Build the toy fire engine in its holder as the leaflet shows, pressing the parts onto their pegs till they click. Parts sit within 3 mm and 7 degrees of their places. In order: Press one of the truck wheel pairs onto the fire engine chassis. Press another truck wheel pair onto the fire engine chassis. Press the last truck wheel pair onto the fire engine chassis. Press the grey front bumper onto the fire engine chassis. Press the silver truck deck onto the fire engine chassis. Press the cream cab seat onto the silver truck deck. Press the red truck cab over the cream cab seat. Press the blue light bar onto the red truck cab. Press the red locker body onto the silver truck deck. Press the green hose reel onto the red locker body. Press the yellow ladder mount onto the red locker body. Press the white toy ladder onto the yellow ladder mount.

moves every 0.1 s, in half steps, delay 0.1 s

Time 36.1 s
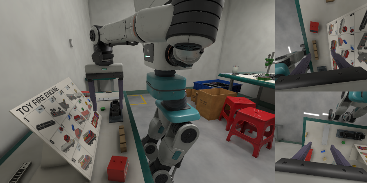C518 R438533519500600500518500402085e501457560 L474557363500600501402500482090e533492316

L508484432
L503488459
L501494480
hold
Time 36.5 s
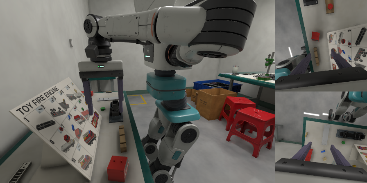C518 R438533519500600500518500402085e501457560 L475554353500600500402500482090e539495314

hold
hold
R500500503
R498498510500506500500
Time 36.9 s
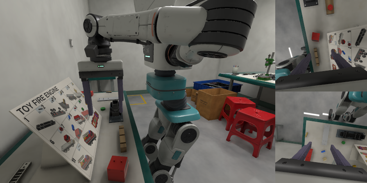C518 R438533519500600500518500402085e501457560 L475554353500600500402500481090e539495314

R496496525500516503500
R494494544500524506500
R494494561500534506500
R498494574498544507500e531526536
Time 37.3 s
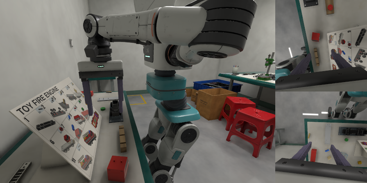C518 R437532528497600500500500400085e505459564 L475554353500600500402500481090e539495314

R500498585498550507500e538536544
R504506592497556506500e538544544
R507516592496562504500e538552544
R511528588494566503500e534560542
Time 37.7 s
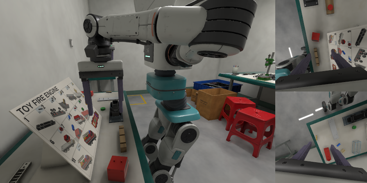C518 R438532545492600499464496407085e512466572 L475554353500600500402500481090e539495314

R513540581492568500500e529568539
R512550568492566497500e519576535
R510560554493564496500e508582529
R505566537493560493500e498580521
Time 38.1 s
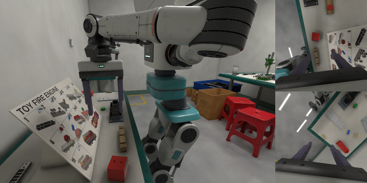C518 R440544563492600496419491442085e518486582 L475554353500600500402500481090e539495314

R498568518493556493500e488578514
R493566504495552491500e477576508
R486560491499546490500e465572500
R478552482500540492500e458564493
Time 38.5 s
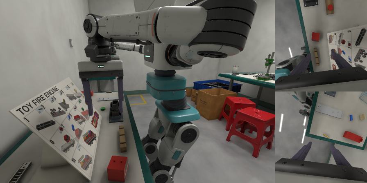C518 R439556565495600494403494475085e516499584 L475554353500600500402500481090e539495314

R474544475502534493500e456554489 Le499500501
R474534472503530494500e458540487
R473522471506526497500e458530485
R475516474506520497500e465520486
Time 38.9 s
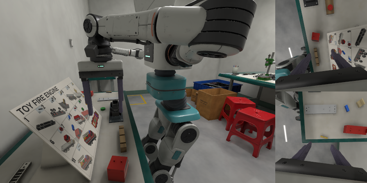C518 R433566559500600497400500503085e504513581 L475554353500600500402500481090e539495314

R479512478504514499500 Le501492501
R485506484506510500500
R490504490503506500500
hold
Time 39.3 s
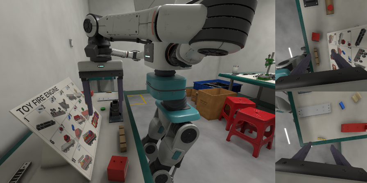C518 R429568555500600500401500511085e499515579 L475554353500600500402500481090e539494314

hold
R500500500500500500500
hold
R500502500
R500514500
R500532500
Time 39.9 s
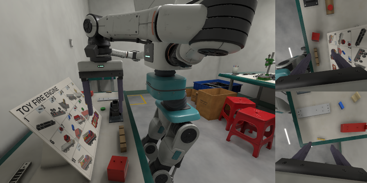C518 R429568555500600500401500512085e499516578 L475554353500600500402500481090e539494314

R500552500501502501500
R501568501
R500568500
R500558500
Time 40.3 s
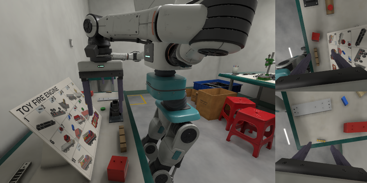C518 R429582555500600500401500512085e500518579 L475554353500600500402500481090e539494314

R500540500
R500524500
hold
R500502500
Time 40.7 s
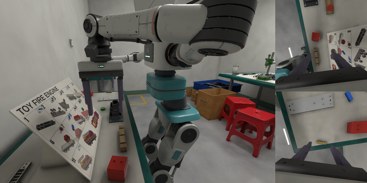C518 R429589555500600500401500512085e500519579 L475554353500600500402500481090e539494314

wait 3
R500506500
R500514500
R500526500
R500536503
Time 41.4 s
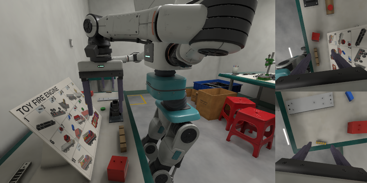C518 R429590555500600500401500512085e500519579 L475554353500600500402500481090e539494314

R500542503
R500540500
R500530500
R500518500500498500500
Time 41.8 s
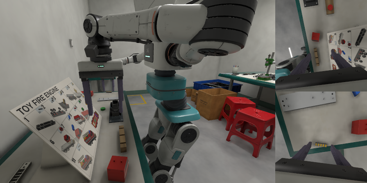C518 R429599555500600500401500512085e500522578 L475554353500600500402500481090e539494314

R500508500
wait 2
R500500500500500500460
R500500500500500500460
R500500500500500500460
hold
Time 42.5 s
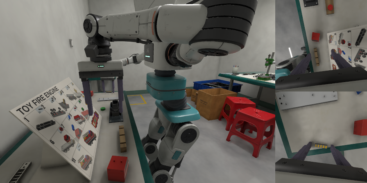C518 R429601555500600500401500511085e500523578 L475554353500600500402500481090e539494314

hold
R500500500500500500460
R500500500500500500490
R500500500500500500490
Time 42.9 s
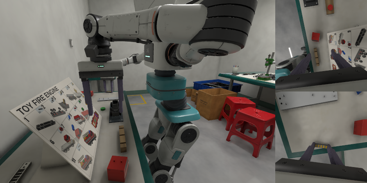C518 R429601555500600500401500511054e500523578 L475554353500600500402500481090e539494314

R500498500500500500490
R500490500
R500480500
R501460499
R503438492
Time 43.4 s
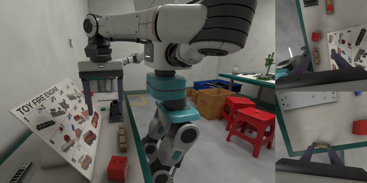C518 R429598555500600500401500511054e500522578 L475554353500600500402500481090e539494314

R509426475499498499500
R516424455499494499500
R526432431500492500500
R534446413500490500500
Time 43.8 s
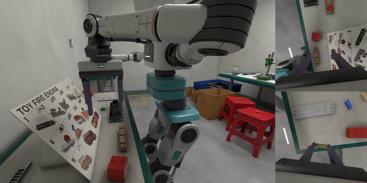C518 R432582548500600500400500509054e500518579 L475554353500600500402500481090e539494314

R537466399499488499500
R539482392499488499500
R540492391499490499500
R542498390499490499500e452526466
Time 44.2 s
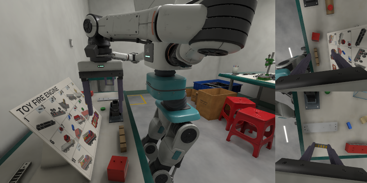C518 R440575525499600500400499500054e496521576 L475554353500600500402500481090e539494314

R543500388499488499500
R542500387499488499500e439520450
R540504388499488499500e435504446
R540508391499488499500e437492447
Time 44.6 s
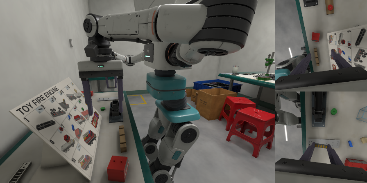C518 R450575500500600501400500491054e484526567 L475554353500600500402500481090e539494314

R540520399499490499500e442504439
R534532410497490500500e454512439
R525542436497492500500e470510457
R514544459e487512477
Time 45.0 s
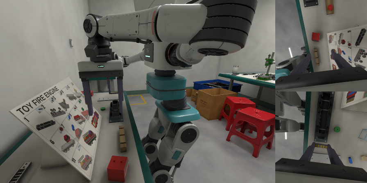C518 R458580479500600500401500483054e471527553 L475554353500600500402500481090e539494314

R508536479
R503524494
R500512500500498500500
hold
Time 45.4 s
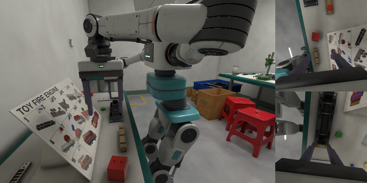C518 R459587476500600500402500483054e469530550 L475554353500600500402500481090e539494314

R500500500500500500500
hold
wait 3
R499506501
R497514500
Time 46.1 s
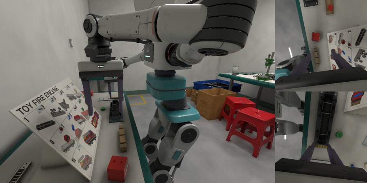C518 R459588476500600500402500482054e469530550 L475554353500600500402500481090e539494314

R499520499500498500500
R500522500
R500522500
R500520500
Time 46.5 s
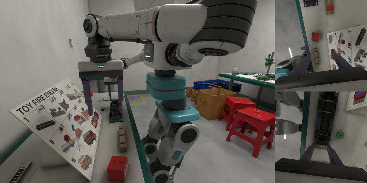C518 R459592476500600500402500481054e470531550 L475554353500600500402500481090e539494314

R500520500
R500522500
R500526500
R500530500
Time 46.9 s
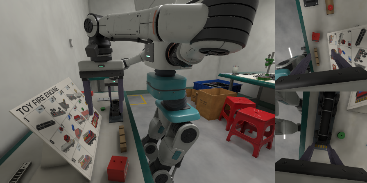C518 R459594476500600500402500481054e470532550 L476554353500600500402500481090e539493314

R500530497
hold
R501520499
R501512499
R501510499
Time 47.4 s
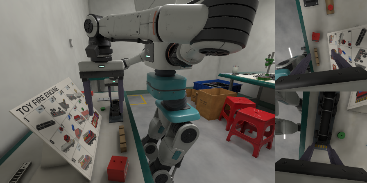C518 R459594476500600500402500481054e470533550 L476554353500600500402500481090e539494314

L497498500
hold
hold
R500506500500500500533
R500502500
